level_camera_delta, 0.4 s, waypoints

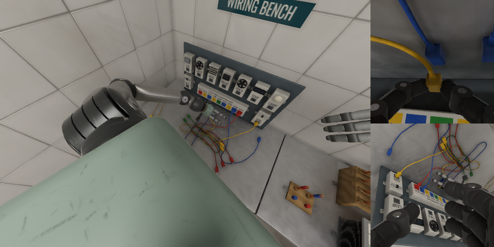R 392 273 161, -25 89 37, -96 -18 -20, 27, tips 0 -23 145, 23 21 146, 0 21 146, -23 21 146. L 192 678 536, 58 73 36, -56 4 83, 11, tips 0 17 144, 23 -95 135, 0 -11 145, -23 -94 136. Base. Camera 1571, 0 84 54, 100 0 0

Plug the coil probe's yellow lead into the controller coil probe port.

R500500500500500500499t500500500i500500500m500500500r500500500 L490491493500500500489t500485494i500511507m500523489r500507505 B500500500
